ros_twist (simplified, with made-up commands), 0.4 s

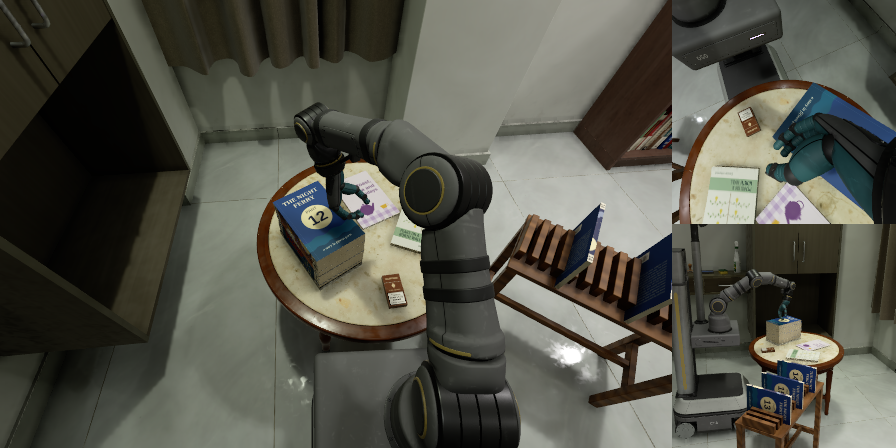R 475 76 674, 6 -78 -62, -51 51 -69, 19, tips 13 23 105, 20 55 105, 5 55 105. Base. Camera 14 155 1231, 60 -3 -80, -5 -100 0

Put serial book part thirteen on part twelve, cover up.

twist: {linear: {x: 0.003, y: -0.134, z: -0.019}, angular: {x: 0.69, y: 0.19, z: -0.38}}
gripper: {position: 0.019}
thumb: {thumb_x: 0.000, thumb_y: 0.000, thumb_z: 0.000}
index: {index_x: 0.000, index_y: 0.000, index_z: 0.000}
middle: {middle_x: 0.000, middle_y: 0.000, middle_z: 0.000}
cmd_vel: {linear: {x: 0.000, y: 0.000}, angular: {z: 0.000}}
